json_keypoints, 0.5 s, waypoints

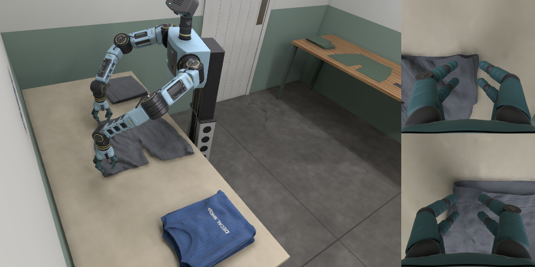R 504 -101 56, 0 0 -100, -98 -18 0, 36, tips 19 -26 131, 19 26 131, -19 26 131, -19 -25 131. L 516 306 58, 0 0 -100, 98 19 0, 35, tips 19 26 131, 19 -26 131, -19 -26 131, -19 26 131. Base. Camera 504 1350 1148, -32 -70 -64, -94 33 12
{"right": {"points": [504.3, -100.4, 176.1, 531.4, -95.6, 56.0, 476.5, -105.7, 56.2], "thumb": [18.7, -26.2, 131.4], "index": [18.6, 25.8, 131.2], "middle": [-18.6, 26.2, 130.9], "ring": [-18.6, -25.4, 131.4]}, "left": {"points": [516.4, 306.4, 177.7, 543.1, 311.6, 57.6, 488.6, 301.1, 57.9], "thumb": [18.7, 26.1, 131.1], "index": [18.6, -25.6, 131.3], "middle": [-18.6, -25.7, 131.4], "ring": [-18.6, 25.9, 131.2]}, "base": [0.0, 0.0, 0.000]}

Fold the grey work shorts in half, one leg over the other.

{"right": {"points": [501.4, -103.8, 134.6, 528.2, -98.5, 14.5, 473.6, -109.6, 14.7], "thumb": [18.7, -26.7, 131.6], "index": [18.6, 26.5, 131.3], "middle": [-18.6, 26.5, 131.4], "ring": [-18.6, -25.8, 131.5]}, "left": {"points": [514.9, 299.8, 135.2, 541.6, 306.1, 15.1, 486.9, 293.2, 15.4], "thumb": [18.7, 26.3, 131.4], "index": [18.6, -26.3, 130.9], "middle": [-18.6, -26.2, 131.0], "ring": [-18.6, 26.1, 130.9]}, "base": [-0.2, 0.0, 0.000]}
